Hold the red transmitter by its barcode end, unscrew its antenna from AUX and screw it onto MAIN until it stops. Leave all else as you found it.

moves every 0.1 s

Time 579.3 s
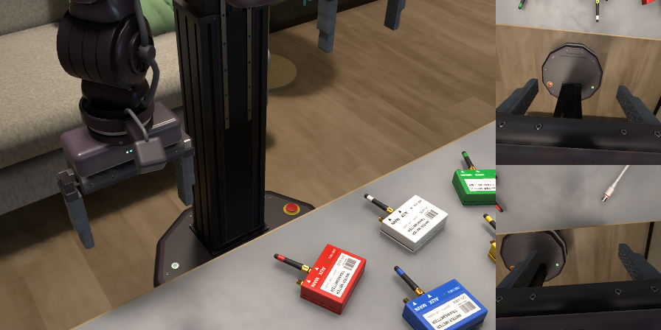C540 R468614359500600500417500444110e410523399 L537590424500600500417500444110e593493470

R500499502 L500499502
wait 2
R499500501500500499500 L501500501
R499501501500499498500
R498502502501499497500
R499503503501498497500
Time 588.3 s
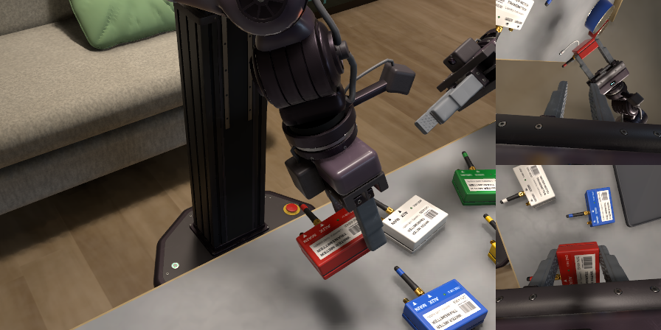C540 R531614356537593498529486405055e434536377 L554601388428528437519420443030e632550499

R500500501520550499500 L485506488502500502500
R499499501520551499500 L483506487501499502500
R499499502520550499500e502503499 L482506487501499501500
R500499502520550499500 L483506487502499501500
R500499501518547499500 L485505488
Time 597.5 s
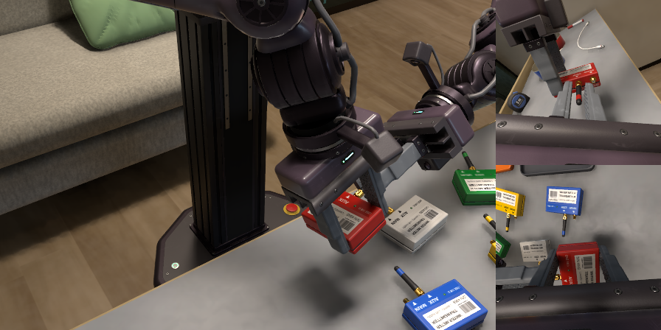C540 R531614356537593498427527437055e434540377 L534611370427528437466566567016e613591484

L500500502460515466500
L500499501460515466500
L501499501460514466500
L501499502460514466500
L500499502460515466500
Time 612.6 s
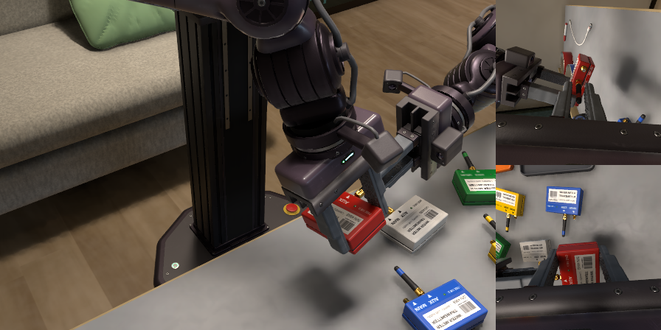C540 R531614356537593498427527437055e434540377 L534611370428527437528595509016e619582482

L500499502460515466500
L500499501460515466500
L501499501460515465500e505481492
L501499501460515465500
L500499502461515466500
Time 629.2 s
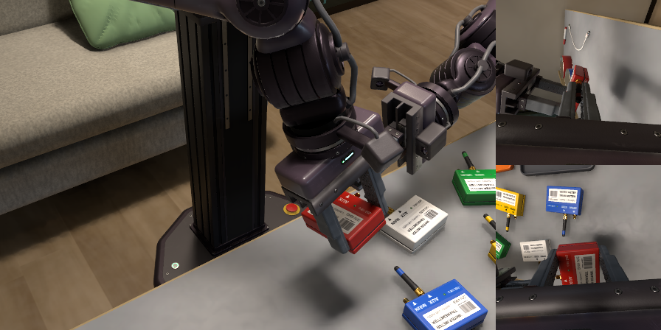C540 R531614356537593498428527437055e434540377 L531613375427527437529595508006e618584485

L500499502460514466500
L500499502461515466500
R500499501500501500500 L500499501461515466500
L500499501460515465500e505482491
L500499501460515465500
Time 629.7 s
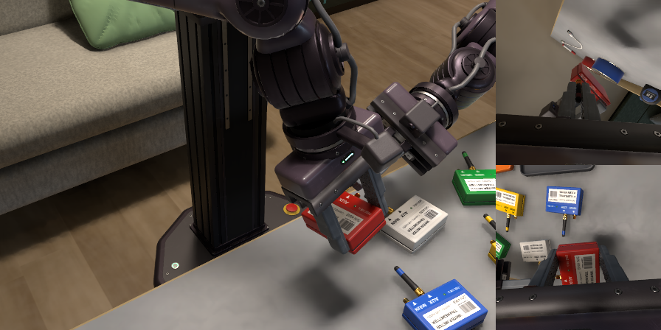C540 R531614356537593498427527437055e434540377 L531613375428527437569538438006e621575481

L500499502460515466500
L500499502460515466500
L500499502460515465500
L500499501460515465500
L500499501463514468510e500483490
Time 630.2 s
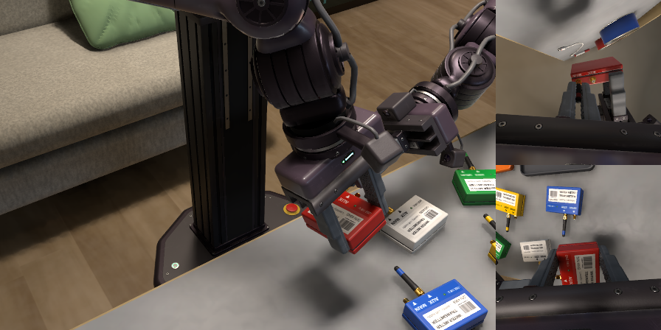C540 R531614356537593498427527437055e434540377 L530613375428527437540442429006e623567477

L501499501477509481500
L501499501492503493500
L500500502
L500500502503499503500
L500500502517493515500
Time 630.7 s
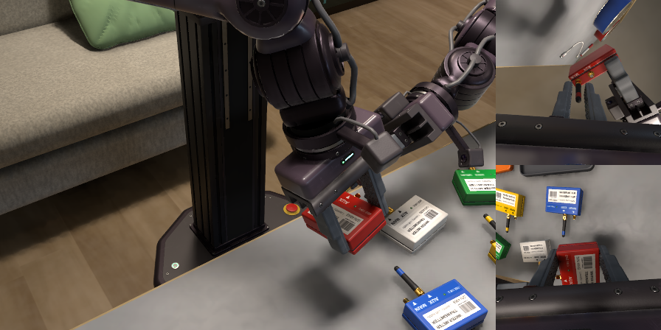C540 R531614356537593498427527437055e434540377 L530613375427527437524424439016e623564476

L501499501532488528500
L500499501539486534500
L501499501540485534500
L501499501540485534500
L500499502539485534500e497514505
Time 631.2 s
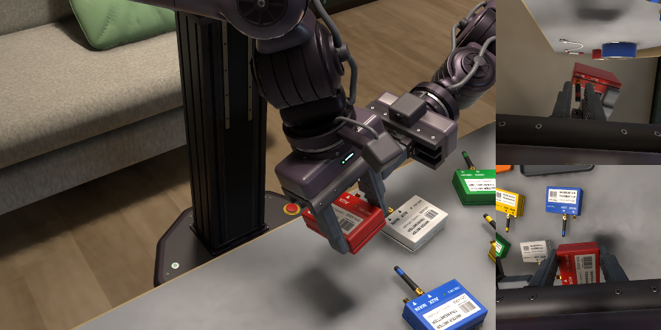C540 R531614356537593498427527437055e434540377 L531613375427528437567505426016e622573480

L500499502539485535500
L500499501540485535500
L500499501540485534500
L500499501540485534500
L500499501539485534500
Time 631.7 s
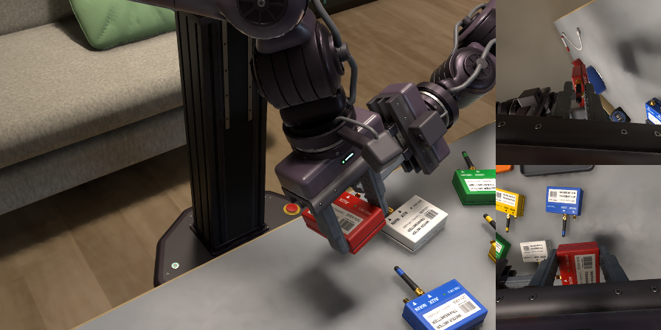C540 R531614356537593498427527437055e434540377 L531613375427527437548586482016e619581484

L500499501539485534500e493513504
L500499502540485535500
L500499502540485535500
L500500502540485534500
L500499501539485534500
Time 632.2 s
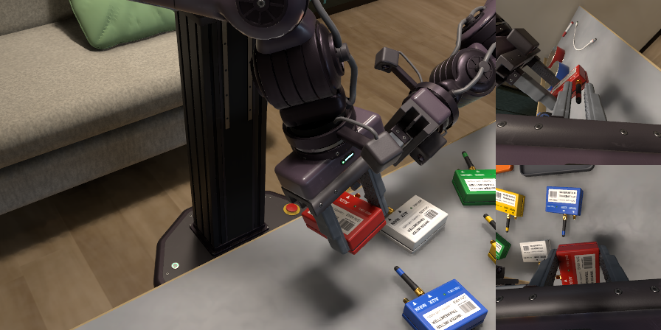C540 R531614356537593498427527437055e434540377 L531613375428527437482581556016e615590487

L500499501539485534500
L500499501540485534500e491513502
L500499501540485535500
L500499501539485535500
L500500502540485534500
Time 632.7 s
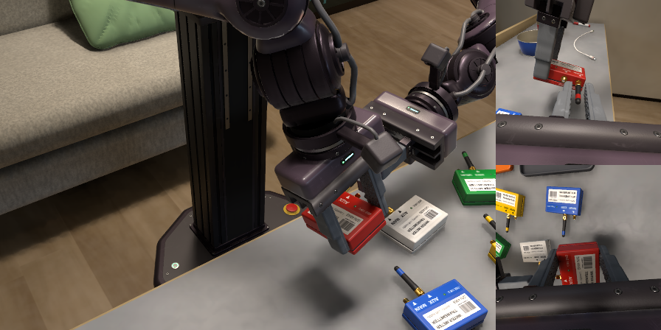C540 R531614356537593498427527437055e434540377 L531613375428527436433496574016e609598489

L500500502540486534500
L500499501539485535500e487511501
L500499501539485535500
L500499502539485534500
L500499502540485534500
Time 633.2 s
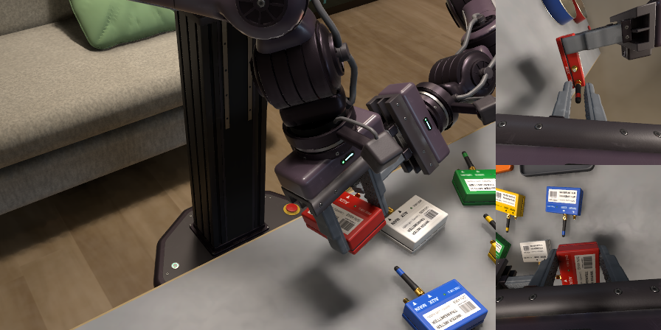C540 R531614356537593498427527437055e434540377 L531613375428527436451415519016e601605491

L500499501540485535500
L500499501536486532500
L500499501522492520500
L501499501508497507500
hold
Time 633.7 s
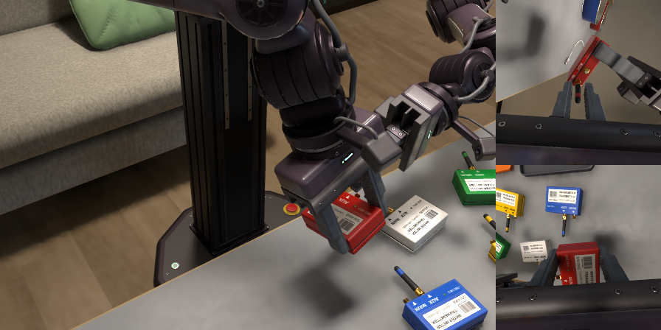C540 R531614356537593498427527437055e434540377 L531613375428527437495406465016e594610491

L500499502499500500483
hold
hold
hold
hold
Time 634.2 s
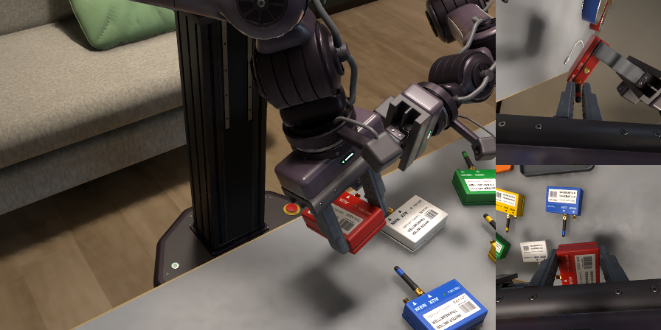C540 R531614356537593498427527437055e434540377 L531613375428527436495406466007e594610491

hold
hold
hold
L500499501483507485500
L500499501466513471500
L501499501461515466500
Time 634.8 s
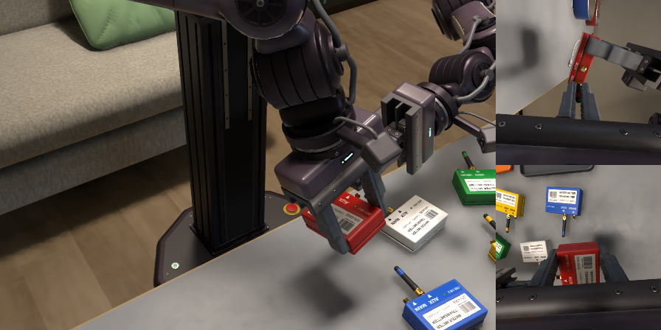C540 R531614356537593498427528437055e434540377 L531613375427527437472404492006e597608491

L500499501461515465500e520485496
L500499501460515465500
L500499501460515466500
L500499501460515466500
L500498501460514465500
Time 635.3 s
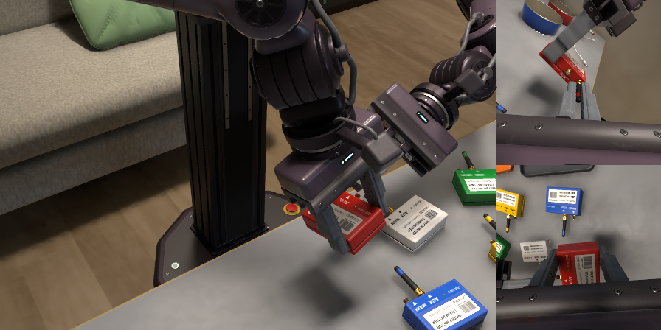C540 R531614356537593498427528437055e434540377 L531613375427527437432462563006e606601490

L500499501460514465500
L500499501460515466500e514483494
L500499501461515466500
L500499501460514465500
L500499501460514465500
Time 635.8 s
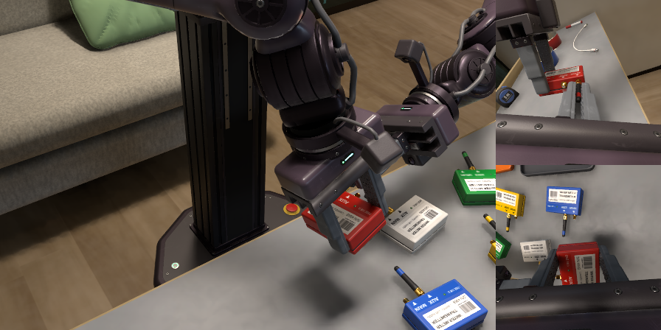C540 R531614356537593498428528437055e434540377 L531613375427527437460558571006e613592487

L500499502460515465500
L500499501460515466500
L500499501460515466500
L500499501460514465500
L500499502460514466500e508482492
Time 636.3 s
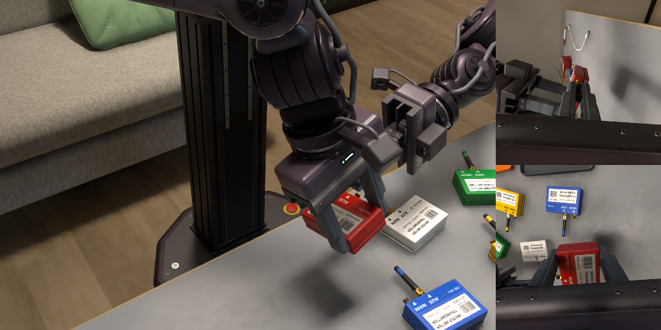C540 R531614356537593498428527437055e434540377 L530613375428527437528595509006e618584485

L500499502460515466500
L500499501460515465500
L500499501460514466500
L500499501460514466500
L500499502460515465500
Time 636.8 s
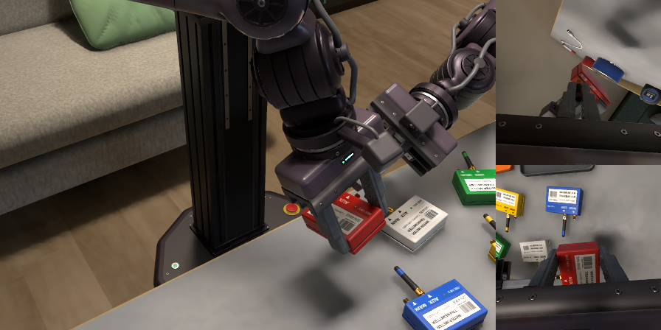C540 R531614356537593498427527437055e434540377 L530613375428527436569538438006e621575481

L500499501460515465500
L500499501460515466500
L500499501461515466500e501482489
L500499501460515466500
L500499501463514468510
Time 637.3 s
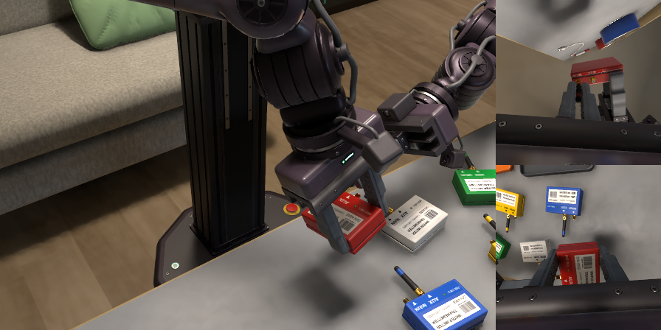C540 R531614356537593498427527437055e434540377 L530613375427527437540442429006e623566477

L501499501477508480500
hold
L500500501499500499500
L500500502
hold
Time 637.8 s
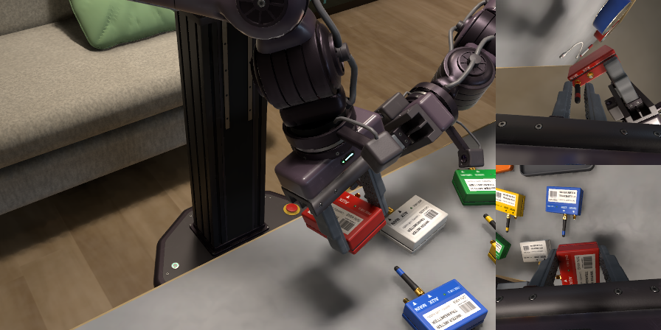C540 R531614356537593498427527437055e434540377 L530613375428527436523423440016e623564475

L500499502503499503500
L500499501517494515500
L500500501532488528500
L501499501538485533500
L501499502539485534500
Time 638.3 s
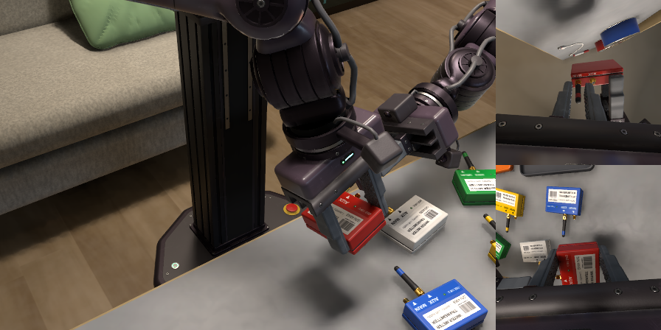C540 R531614356537593498427527437055e434540377 L530613374428528437554465423016e622569478

L500499502539485535500e497515506
L500499501540485535500
L500499501540485534500
L500499501539485534500
L500499501539485535500
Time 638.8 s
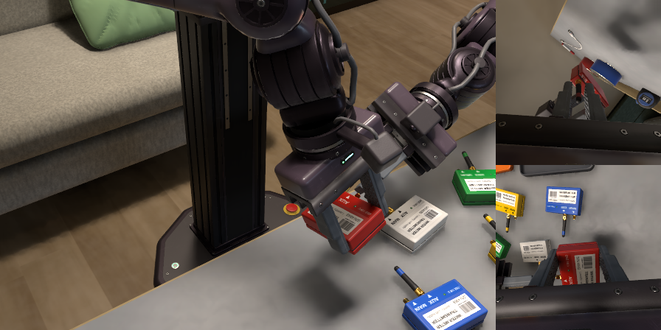C540 R531614356537593498427527437055e434540377 L530613374428527437564560453016e620578482

L500499501539485535500
L500499502540485534500e494513504
L500499502540485534500
L500499501539485534500
L500500501539485535500
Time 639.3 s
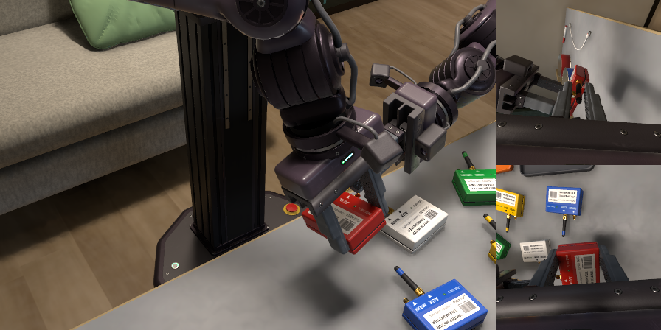C540 R531614356537593498427527437055e434540377 L530613374428527436510595529016e617586485

L500499501540485535500
L500499502540486534500e492512502
L500499502539485534500
L501500501539485534500
L500500501540485535500
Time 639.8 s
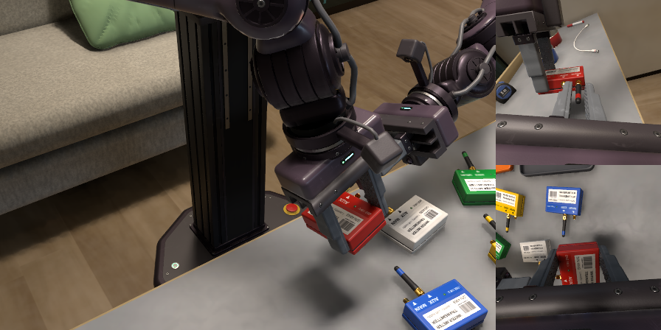C540 R531614356537593498427527437055e434540377 L531613375428527436446535576016e611595488

L500499501540485535500
L500499502539485534500
L500499501539485534500e488511501
L500499501540485535500
L500499501539486535500
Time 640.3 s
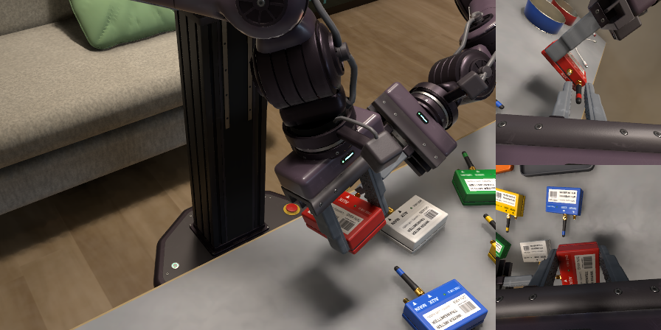C540 R531614356537593498427527437055e434540377 L531613374428527436436440547016e604603490

L500500502539486534500
L500499501540485534500
L500499501540485534500
L500499502536486532500
L500499502522491520500e492505499
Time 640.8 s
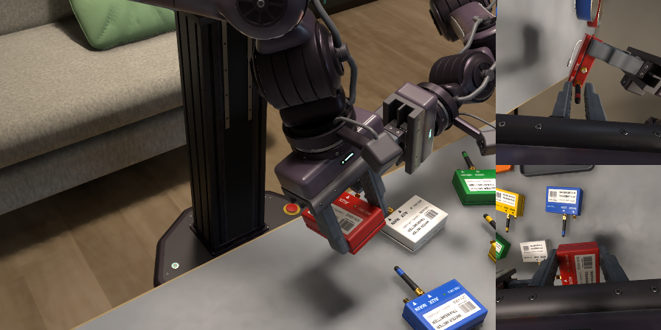C540 R531614356537593498427527437055e434540377 L530613374428527437488405473016e594610491

L500499501508497507500
L501499501
L501499501499500500483
hold
L500499502
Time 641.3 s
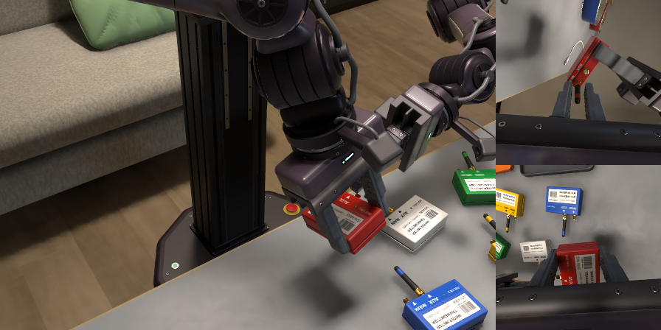C540 R531614356537593498427527437055e434540377 L531613374428527436495406466016e594610491

hold
hold
hold
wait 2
L500499501483507485500
L500499501466513471500
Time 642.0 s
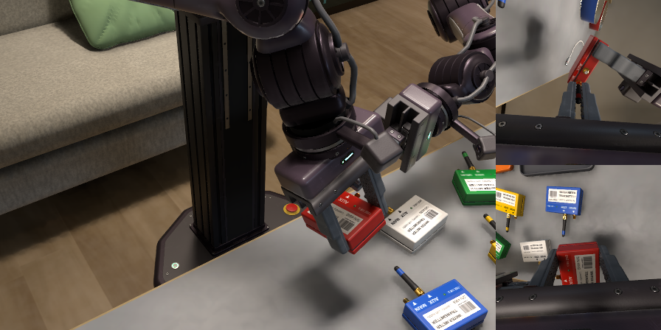C540 R531614356537593498427527437055e434540377 L530613374428527437485404476006e595609491

L501499501461515466500
L500499502461515466500
L500499502460515466500
L500499502460515465500
L500499501460515465500
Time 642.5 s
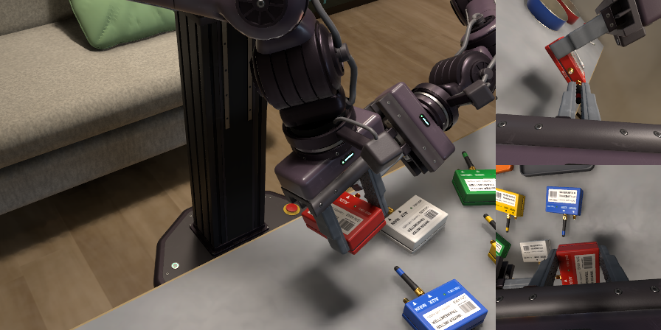C540 R531614356537593498427528437055e434540377 L530613374427527437434445552006e604602490

L500499501461515466500e516484495
L501499501460514465500
L501499501460514465500
L500499501460515465500
L500499501460514465500
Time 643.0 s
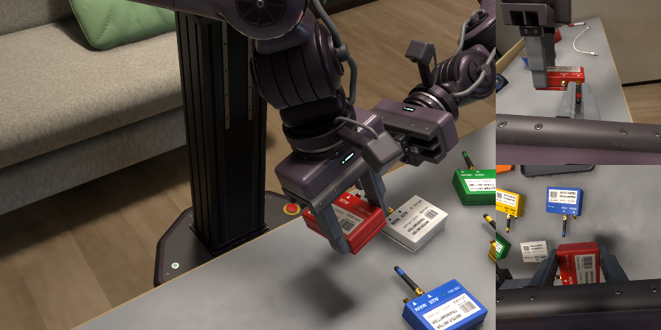C540 R531614356537593498427528437055e434540377 L530613374427527437449541576006e612594488

L501499501460514465500
L501499501461514466500e511482493
L501499501460514466500
L501499501460514465500
L501499501460514465500
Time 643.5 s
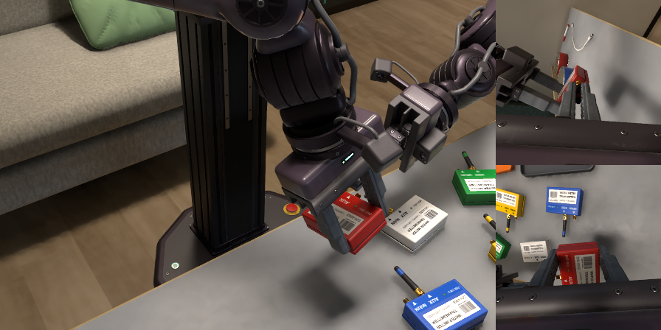C540 R531614356537593498427528437055e434540377 L530613375427527437515596525006e617586485

L501499501460515465500
L500499501460515466500
L500499501461514467500
L500499501468511473500
L501498501476508480500e503489494
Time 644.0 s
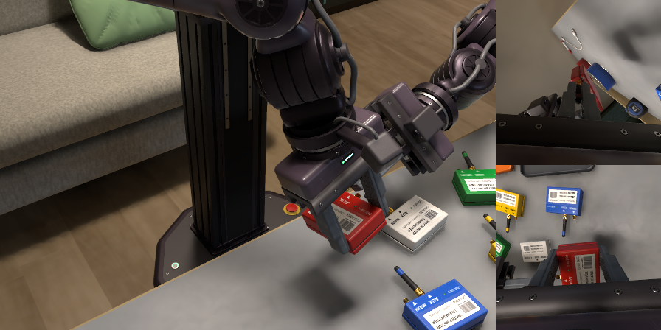C540 R531614356537593498427528437055e434540377 L530613375428527437564561453006e620578482

L500498501479507482500
L500499501480508483500
L500499501480508483500
L500499501480507482500
L500499501480507482500
